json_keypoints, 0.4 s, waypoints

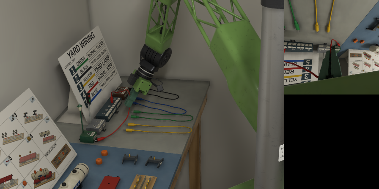R 903 40 109, 12 53 -84, -98 22 0, 3. Base. Camera -586 689 945, 81 -39 -44, -46 -88 -7
{"arm": {"points": [888.3, -24.2, 209.4, 913.9, 37.0, 108.7, 891.8, 42.0, 108.7]}, "base": [0.0, 0.0, 0.000]}

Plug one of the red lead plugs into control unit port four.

{"arm": {"points": [893.2, -60.7, 206.1, 917.7, 0.9, 105.6, 897.9, 5.4, 105.5]}, "base": [0.1, 0.0, 0.000]}
